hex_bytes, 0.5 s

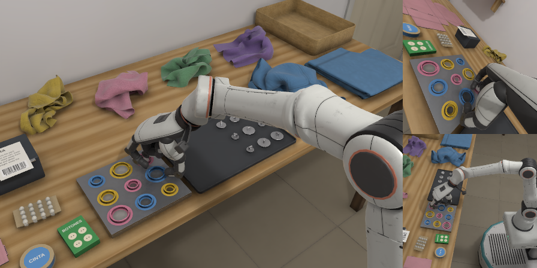R -102 723 693, 0 100 -1, -91 0 41, 28, tips 23 33 155, 24 101 157, 9 64 89, -15 61 80, -31 60 72. Camera 1529, 1 65 76, 100 -2 0

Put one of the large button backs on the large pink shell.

5FF63F5FD7FD7F4743C9C7FF80480D7F380D7FE8007E08BD80A7D28728067CC892
